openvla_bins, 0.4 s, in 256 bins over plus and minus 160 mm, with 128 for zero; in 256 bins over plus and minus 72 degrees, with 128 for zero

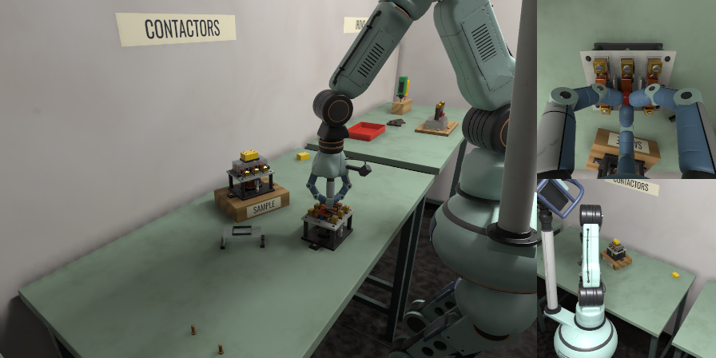R 156 65 874, 4 91 42, -92 20 -34, 9, tips 0 -13 132, 10 6 131, -11 6 132. Base. Camera 512, -3 -91 -41

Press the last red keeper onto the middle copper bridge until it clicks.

128 131 128 128 128 128 0 128 128 128 127 128 128 129 127 128 128 128 128
